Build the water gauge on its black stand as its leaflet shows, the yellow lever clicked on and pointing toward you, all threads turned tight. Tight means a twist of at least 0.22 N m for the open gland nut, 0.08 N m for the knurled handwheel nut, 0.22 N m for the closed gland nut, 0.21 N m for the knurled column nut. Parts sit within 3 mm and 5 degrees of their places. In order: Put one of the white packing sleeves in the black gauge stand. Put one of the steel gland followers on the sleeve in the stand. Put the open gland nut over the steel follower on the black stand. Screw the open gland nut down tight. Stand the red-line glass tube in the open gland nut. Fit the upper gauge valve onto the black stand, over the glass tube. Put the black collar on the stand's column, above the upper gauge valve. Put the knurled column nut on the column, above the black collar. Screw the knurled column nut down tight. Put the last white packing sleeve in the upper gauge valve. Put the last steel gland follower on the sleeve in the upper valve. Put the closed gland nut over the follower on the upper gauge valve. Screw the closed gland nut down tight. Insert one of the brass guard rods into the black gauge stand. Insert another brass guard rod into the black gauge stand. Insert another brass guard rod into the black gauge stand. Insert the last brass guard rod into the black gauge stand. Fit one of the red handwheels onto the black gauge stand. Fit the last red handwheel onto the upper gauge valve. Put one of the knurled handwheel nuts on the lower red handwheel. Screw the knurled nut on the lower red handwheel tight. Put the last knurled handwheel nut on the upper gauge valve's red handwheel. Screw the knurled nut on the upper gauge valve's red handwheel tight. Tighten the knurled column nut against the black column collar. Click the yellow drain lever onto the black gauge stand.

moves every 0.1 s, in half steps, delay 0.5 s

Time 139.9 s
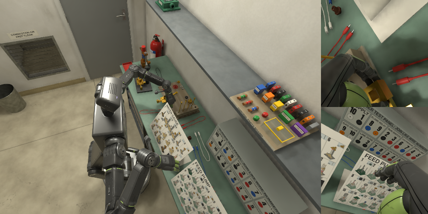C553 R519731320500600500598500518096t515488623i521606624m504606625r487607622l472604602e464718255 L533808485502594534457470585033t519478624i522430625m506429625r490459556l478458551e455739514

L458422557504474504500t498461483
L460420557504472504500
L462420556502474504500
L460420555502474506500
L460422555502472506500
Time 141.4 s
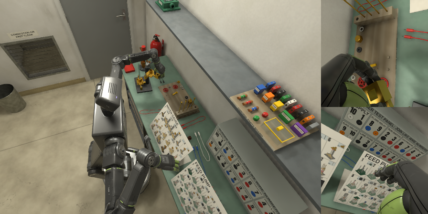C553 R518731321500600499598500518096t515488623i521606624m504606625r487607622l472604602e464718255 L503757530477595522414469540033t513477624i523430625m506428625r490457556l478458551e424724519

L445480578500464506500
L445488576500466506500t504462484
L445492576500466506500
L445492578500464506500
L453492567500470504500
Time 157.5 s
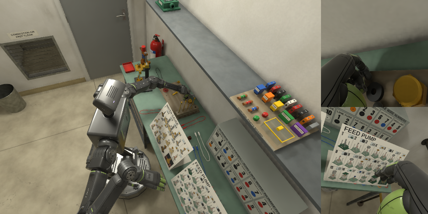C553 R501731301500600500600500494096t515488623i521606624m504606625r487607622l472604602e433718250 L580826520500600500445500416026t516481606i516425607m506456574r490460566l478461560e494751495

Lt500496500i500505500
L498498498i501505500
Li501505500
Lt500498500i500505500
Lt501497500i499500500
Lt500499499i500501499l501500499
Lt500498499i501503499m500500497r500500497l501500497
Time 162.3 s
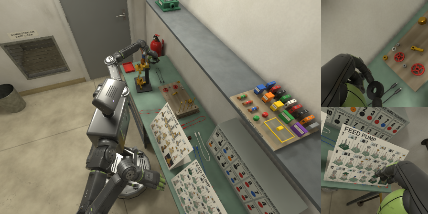C553 R501731301500600500600500494096t515488623i521606624m504606625r487607622l472604602e433718250 L491752561500600500400500490016t517475607i518433608m506455565r490458558l478459553e413719511

hold
hold
hold
L502498498
L504498497
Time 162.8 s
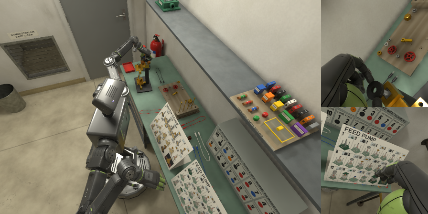C553 R501731301500600499600500494096t515488623i521606624m504606625r487607622l472604602e433718250 L479752566500600500400500502016t517475607i518433608m506455565r490458558l478459553e413721511

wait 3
L501504496502500498500
L501510494505500495500
L501510494505500495500
L501508494503500495500
hold
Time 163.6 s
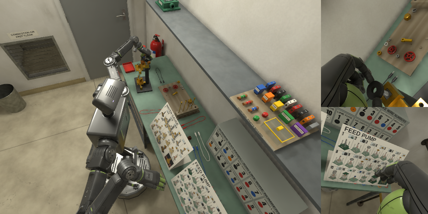C553 R501731301500600499600500494096t515488623i521606624m504606625r487607622l472604602e433718250 L480752566500600500400500502016t517475607i518433608m506455565r490458558l478459553e413720511

hold
L502498498
hold
hold
L502502498
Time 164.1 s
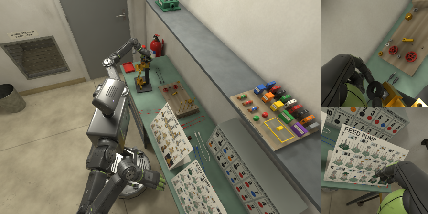C553 R501731301500600499600500494096t515488623i521606624m504606625r487607622l472604602e433718250 L480755565504600503400504502016t517475607i518433608m506455565r490458558l478459553e410723510

L502506498
L500506498
L500504500
hold
hold
L502498498502500500500
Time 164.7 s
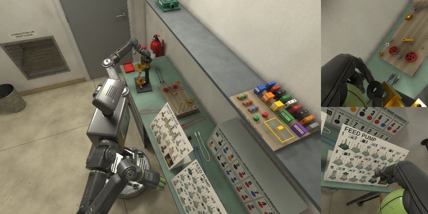C553 R501731301500600499600500494096t515488623i521606624m504606625r487607622l472604602e433718250 L480756565504600503400504502016t517475607i518433608m506455565r490458558l478459553e410723510

hold
hold
L502502498
L502508498
L502514498
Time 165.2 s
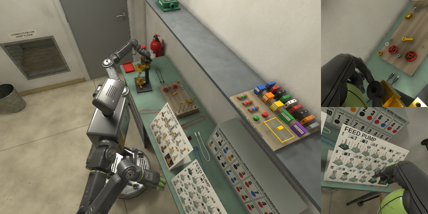C553 R501731301500600499600500494096t515488623i521606624m504606625r487607622l472604602e433718250 L480757566504600503400504502016t517475607i518433608m506455565r490458558l478459553e409723510

L502514498
L504512497
L504508497
L502502498
hold
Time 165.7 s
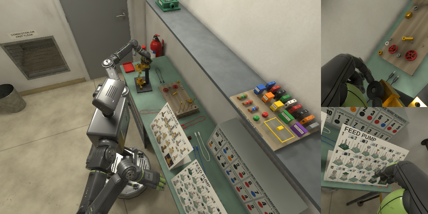C553 R501731301500600499600500494096t515488623i521606624m504606625r487607622l472604602e433718250 L480759566504600504400504502016t517475607i518433608m506455565r490458558l478459553e409724509

hold
hold
Lt500498500
Lt500499500i500501500
Lt500501500i500499500
Lt500504500i500497500
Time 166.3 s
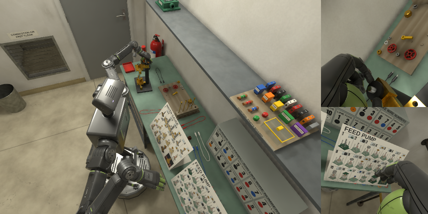C553 R501731301500600500600500494096t515488623i521606624m504606625r487607622l472604602e433718250 L480761565504600504400504502016t517475607i518433607m506455565r490458558l478459553e409725509

Lt499506501i499495500
Lt499507501i499493500m500501504r500500502l500502502
Lt499506500m500500506l500501504
L502498500i500498500m500500506r500501506
Lm500500505l500500502
L502488498t501499500m500501504r500501505l500500502
L502478498t501498500r500501503
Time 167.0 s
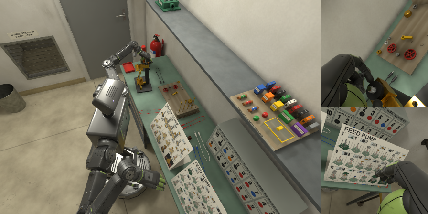C553 R501731301500600500600500494096t515488623i521606624m504606625r487607622l472604602e433718250 L480761565504600504400504502022t516479607i517428607m506456565r490458558l478459553e409725509

L502468498r500500502l501500502
L502464498r500500501
L502468498t500499500
L502478498l500500501
L502488498
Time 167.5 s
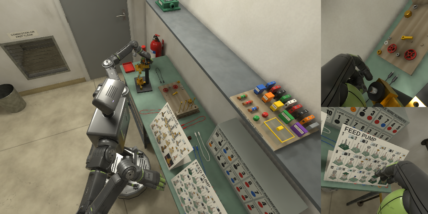C553 R501731301500600499600500494096t515488623i521606624m504606625r487607622l472604602e433718250 L480759566504600504400504502026t516482607i517426607m506457574r490460565l478460557e409724509

Ll500501501
hold
hold
E508500
E532500
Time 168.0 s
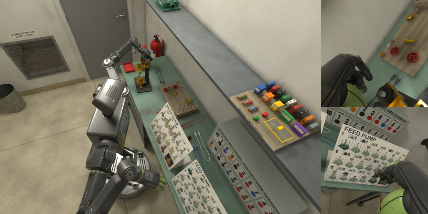C553 R501731301500600499600500494096t515488623i521606624m504606625r487607622l472604602e433718250 L480753565504600504400504502025t517481607i517426607m506457574r490460566l478460559e410722510

E565500
E594500
E609499
E605499
E581499
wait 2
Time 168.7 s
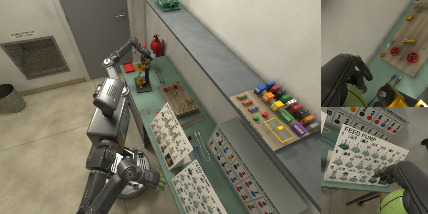C553 R501731301500600499600500494096t515488623i521606624m504606625r487607622l472604602e433718250 L480753565504600504400504502024t517481607i517426607m506457574r490460566l478461560e410722510

hold
hold
hold
hold
hold
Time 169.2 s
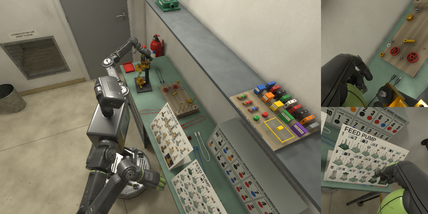C553 R501731301500600499600500494096t515488623i521606624m504606625r487607622l472604602e433718250 L480753566504600504400504502024t517481607i517426607m506457574r490460566l478461560e410722510

L501490498
L501484498
L502484496
L502486496
L501490498
hold
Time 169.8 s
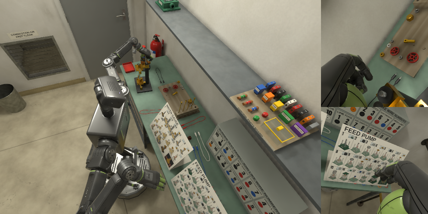C553 R501731301500600499600500494096t515488623i521606624m504606625r487607622l472604602e433718250 L480752566504600504400504502024t517481607i517426607m506457574r490460566l478461560e410722510

hold
hold
L504498497t500500501i499499502m500500501
Lt501505508i500492511m500499512
Lt503515516i502481517m499488533
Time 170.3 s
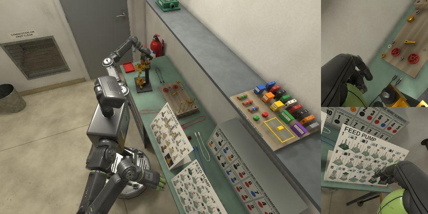C553 R501731301500600499600500494096t515488623i521606624m504606625r487607622l472604602e433718250 L480750566504600504400504502024t517481607i517426607m506457574r490460566l478461560e410721510

Lt500525516i505474514m499458547
Lt499526508i505480506m500445539
Lt498516502i505491501m501449519
Lt498508499i503496499m501471503
Lt498503499m501488499
hold
Li501497499
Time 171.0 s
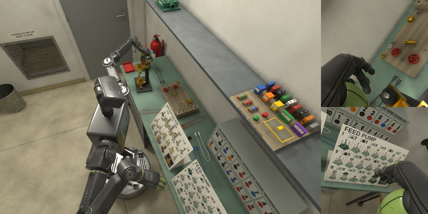C553 R501731301500600499600500494096t515488623i521606624m504606625r487607622l472604602e433718250 L480750565504600504400504502078t517504625i520398625m505423622r490460566l478461560e411721510

L507492495t500486501i501508500m500509500
L520478487500498500500t500483502i501510500m500512500
L538462476t500484501i500511500m500512500
L559452466499498502500t500488500i500510499m500512500
L572450457499496502500t500488500i500511500m500512500
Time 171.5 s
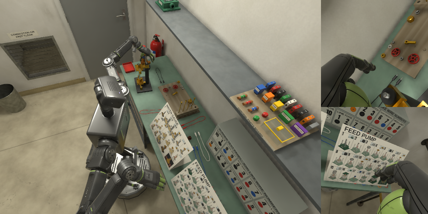C553 R501731301500600499600500494096t515488623i521606624m504606625r487607622l472604602e433718250 L480750565504600504400504502096t515512623i523398625m506394625r490460566l478461560e411721510

L581458453500496500500t500486500i500512500m500512500
L584470452500496500500i500512500m500512500
L586482451499496502500t500497500i500505500m500511500
L587490449499494502500t500498500i500505500m500505500
L587496449500494500500t500501500i500501500
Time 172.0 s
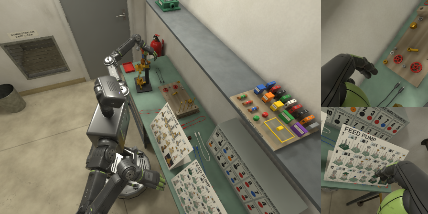C553 R501731301500600499600500494096t515488623i521606624m504606625r487607622l472604602e433718250 L492740559503600503400504500062t515490624i524414625m506412626r490460566l478461560e415717512

L587498449500496500500t500495499i500504499m500501499r500500498l501500499
L587498449500496500500t500499500i500501500m500501500r501500500l501500500
L586498451500496500500t500495499i500503500m500504499r500500499l501500499
L586498451500496500500t500499500i500499500m500501500r500500501l500500501
L586498451500496500500t500501500i500501500
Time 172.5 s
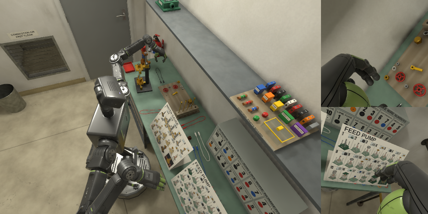C553 R501731301500600499600500494096t515488623i521606624m504606625r487607622l472604602e433718250 L515736545502600502400502495041t515481625i524425625m506425626r490460566l478461560e427715515

L587498449500494500500
L585498448499494502500
L585498448
L585498448500496500500i500499500e596520476
L583498449500494500500e588508470
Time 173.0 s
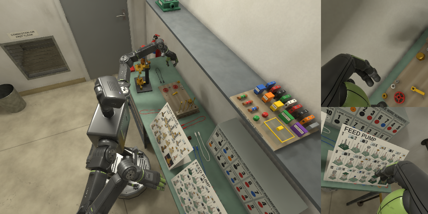C553 R501731301500600499600500494096t515488623i521606624m504606625r487607622l472604602e433718250 L539736532502600502400502491036t515478624i524427625m506427625r490460566l479461560e447720518

L583496449
L583498449500496500500
L585498450500494500500
L585496450
L574496454501496498500
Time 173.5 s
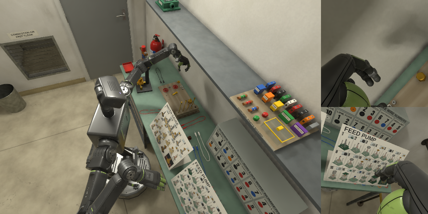C553 R501731301500600499600500494096t515488623i521606624m504606625r487607622l472604602e433718250 L563736518500600501401501486038t515480624i524427625m506427625r490460566l479461560e475728512

L555496465
L533498478500498500500
L513498491
hold
L497498501501500498500
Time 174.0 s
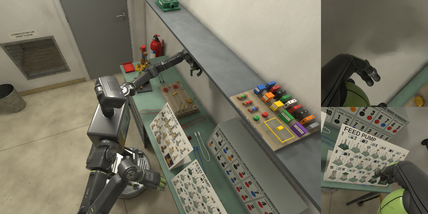C553 R501731301500600499600500494096t515488623i521606624m504606625r487607622l472604602e433718250 L586736505500600500402500482038t515480624i524426625m506427625r490460566l479461560e497726498

hold
hold
hold
hold
L496498500
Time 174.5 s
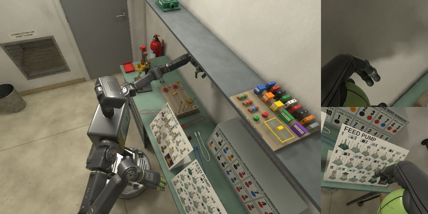C553 R501731301500600500600500494096t515488623i521606624m504606625r487607622l472604602e433718250 L591736502500600500402500481038t515480624i524426625m506427625r490460566l479461560e501725494

L493496501
hold
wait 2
L498498499 B499502500
B495509497
B488519493
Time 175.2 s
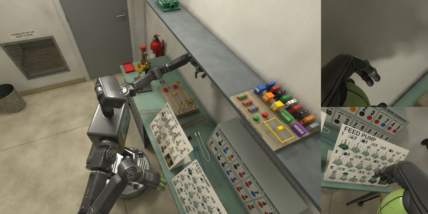C553 R501731301500600500600500494096t515488623i521606624m504606625r487607622l472604602e433718250 L590736502500600500402500481038t515480624i524426625m506427625r490460566l479461560e501725494

B482530490
B476540487
B472548485
B470552483
B469553483
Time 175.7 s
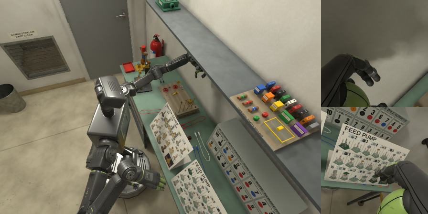C553 R499732302500600500600500493096t515488623i521606624m504606625r487607622l472604602e430718254 L590736503500600501402500482038t515480624i524426625m506427625r490460566l479461560e500725498

B469552483
B471549484
B475544485
B479536488
B485526491
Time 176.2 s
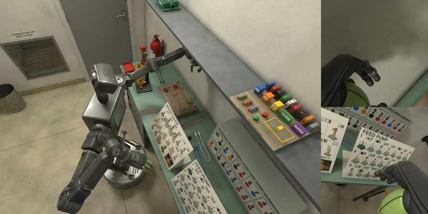C553 R480731328500600499599500487096t515488623i521606624m504606625r487607622l472604602e409718281 L583736523500600500401500488038t515480624i524426625m506427625r490460566l479461560e493725520

B491515495
B496506498
B494507497
B487516494
B479527490
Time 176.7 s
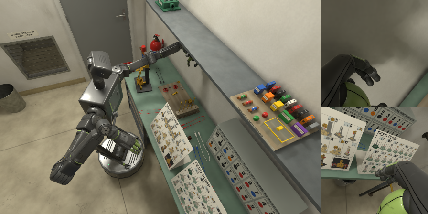C553 R466731349500600499598500482096t515488623i521606624m504606625r487607622l472604602e393719306 L578736539500600500400500493038t515480624i524426625m506427625r490460566l479461560e489725540

B472537487
B466545485
B463549484
B461550483
B462548483
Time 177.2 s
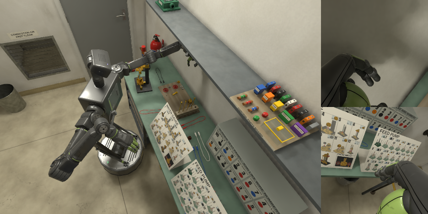C553 R461732353500600501598501480096t515488623i521606624m504606625r487607622l472604602e386718315 L578736539500600501400500495038t515480624i524426625m506427625r490460566l479461560e486725547

B465545484
B469541485
B474534487
B480526491
B488516495
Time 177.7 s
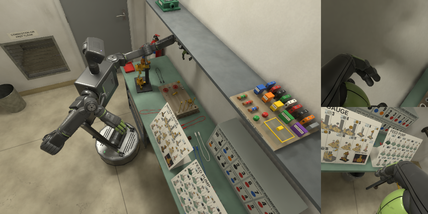C553 R440731383500600499597500474096t515488623i521606624m504606625r487607622l472604602e364718346 L568736562500600500400500501038t515480624i524426625m506427625r490460566l479461560e479725571

hold
hold
hold
hold
hold
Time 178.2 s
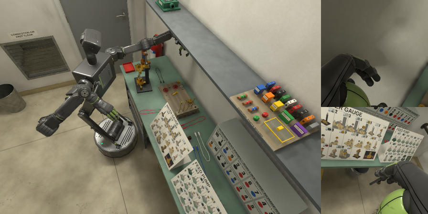C553 R428731401500600499595500470096t515488623i521606624m504606625r487607622l472604602e351719366 L563736575500600500400500506038t515480624i524426625m506427625r490460566l479461560e475725587

hold
hold
hold
hold
hold
